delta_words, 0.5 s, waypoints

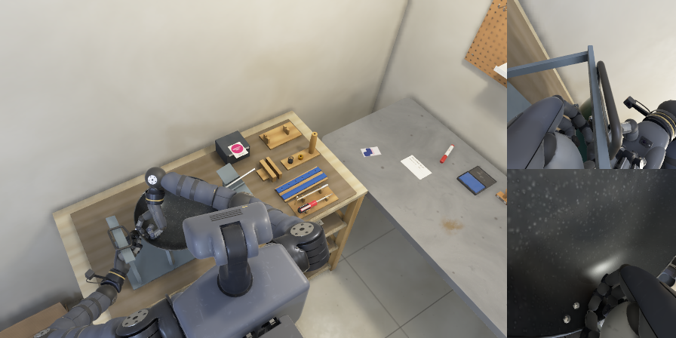R -362 1297 721, -66 49 -56, 72 63 -30, 0, tips 18 36 105, 19 54 107, 7 43 67, -10 41 59, -21 41 54. L -366 1302 723, 78 -38 50, 43 -25 -87, 0, tips 19 -37 107, 19 -54 108, 7 -44 66, -10 -42 58, -22 -41 53. Base. Camera 1478, 1 78 62, 100 -2 0

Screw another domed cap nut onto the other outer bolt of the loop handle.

R right 2 down 1 away 2 tipaway 20 ccw 14 tipleft 17t500499500i500501500m500500499r500500500l500500500 L up 1 tipaway 0 open 1t501495498i501504498m500500501r500500501l500500500 B500500500
